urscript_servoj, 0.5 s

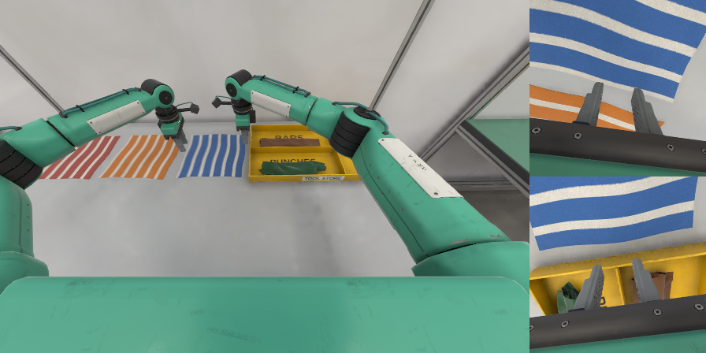R joints 83 -2 -83 55 81 -92 -36, 696 79 888, 0 0 -100, 100 3 0, 37. L joints 82 48 -85 84 85 -88 -47, 666 328 875, 0 -1 -100, -99 -11 0, 36. Torso joints 574. Base. Head 0 52. Camera 132 2 1357, 61 0 -79, 0 -100 0
servoj([1.4572, -0.0317, -1.4519, 0.9521, 1.4062, -1.6011, -0.6312]) # right
rq_move(170) # right
servoj([1.4385, 0.8326, -1.4883, 1.4717, 1.4883, -1.5379, -0.8249]) # left
rq_move(171) # left
set_torso([0.574])
set_base([0.000, 0.000, 0.0000])
set_head([0.0000, 0.9061])

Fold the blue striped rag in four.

servoj([1.4373, -0.1018, -1.4925, 0.8916, 1.4082, -1.5529, -0.6159]) # right
servoj([1.4097, 0.7952, -1.4954, 1.4028, 1.4668, -1.5034, -0.9141]) # left
set_torso([0.572])
set_base([0.000, 0.000, 0.0001])
set_head([0.0013, 0.9061])
